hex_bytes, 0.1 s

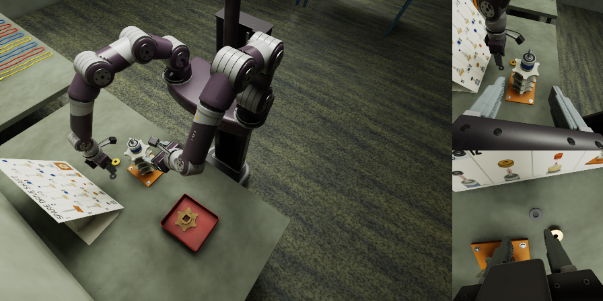R -499 895 438, 1 100 0, -85 1 53, 52. L -225 668 390, -66 57 49, 59 0 81, 72. Base. Camera 1001, 4 85 52, 100 -4 0

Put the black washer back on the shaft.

81C8488AE8008008007138008008008008008003CF800800800
